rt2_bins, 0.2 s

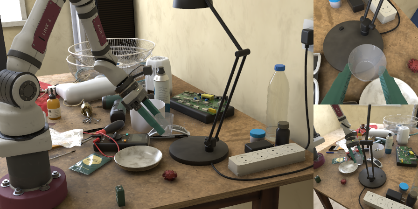R 379 91 94, 56 -33 -76, -51 -86 -1, 46. Camera 26 -1007 584, 28 90 -34, 95 -31 -4

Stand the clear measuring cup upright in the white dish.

0 96 122 121 127 128 113 112
